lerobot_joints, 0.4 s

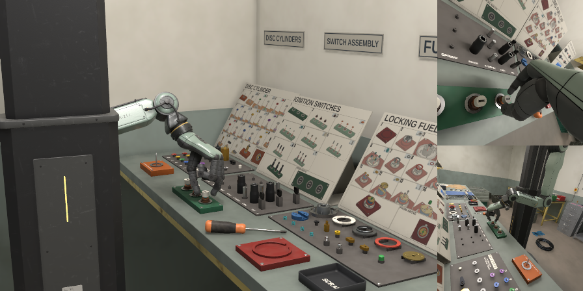R joints 86 -11 113 -30 -78 31, 16 -392 875, -18 11 -98, -51 -86 0, 14, tips 19 32 149, 20 79 150, 8 52 85, -13 48 76. Torso joints 757. Base. Camera -1456 63 1347, 92 -31 -22, -32 -95 -1
{"j1.pos": 85.6, "j2.pos": -10.7, "j3.pos": 113.4, "j4.pos": -29.6, "j5.pos": -77.7, "j6.pos": 30.8, "grip.pos": 12, "thumb_x.pos": 19.1, "thumb_y.pos": 32.4, "thumb_z.pos": 148.6, "index_x.pos": 20.3, "index_y.pos": 79.5, "index_z.pos": 149.8, "middle_x.pos": 8.5, "middle_y.pos": 52.2, "middle_z.pos": 85.1, "ring_x.pos": -13.3, "ring_y.pos": 48.5, "ring_z.pos": 76.4, "t1.pos": 757.2, "forward.pos": 0.0, "left.pos": 0.0, "turn_left.pos": 0.0}

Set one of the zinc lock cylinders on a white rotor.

{"j1.pos": 86.9, "j2.pos": -9.9, "j3.pos": 116.0, "j4.pos": -26.7, "j5.pos": -77.9, "j6.pos": 25.6, "grip.pos": 11, "thumb_x.pos": 19.1, "thumb_y.pos": 33.5, "thumb_z.pos": 148.8, "index_x.pos": 20.3, "index_y.pos": 78.5, "index_z.pos": 149.8, "middle_x.pos": 7.5, "middle_y.pos": 51.9, "middle_z.pos": 89.6, "ring_x.pos": -13.3, "ring_y.pos": 48.5, "ring_z.pos": 79.4, "t1.pos": 757.2, "forward.pos": 0.2, "left.pos": 0.0, "turn_left.pos": 0.0}
